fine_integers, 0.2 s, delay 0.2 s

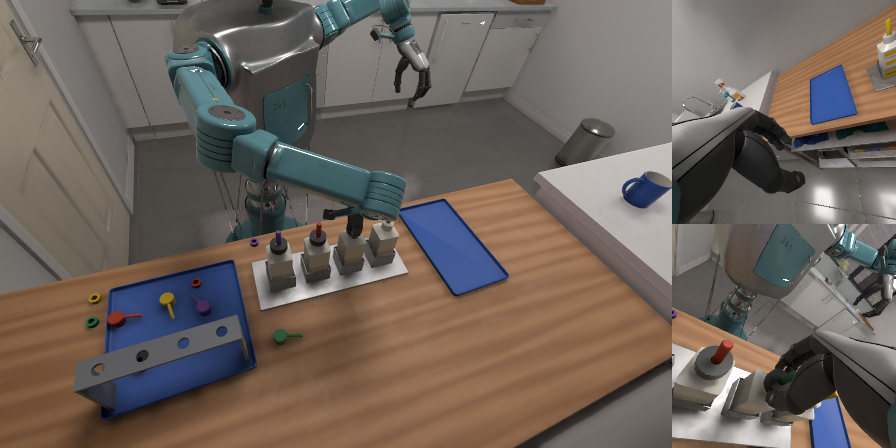R 524 -225 163, 0 0 -100, -57 83 0, 30, tips 15 23 124, 24 68 125, 6 69 125. L 402 238 278, 0 0 -100, -100 1 0, 46, tips 15 -16 124, 23 -77 125, 6 -77 126. Base. Camera 719 -676 710, -32 59 -75, 82 57 10
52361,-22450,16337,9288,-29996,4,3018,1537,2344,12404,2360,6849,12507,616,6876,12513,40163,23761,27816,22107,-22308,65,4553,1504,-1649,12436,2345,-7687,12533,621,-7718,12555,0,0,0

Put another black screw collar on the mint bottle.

52370,-22532,16006,6348,-30686,2,1562,1557,3439,12190,2288,6354,12407,611,6182,12307,40130,23767,27821,22108,-22308,69,4522,1520,-1623,12437,2343,-7707,12536,618,-7724,12552,6,6,1
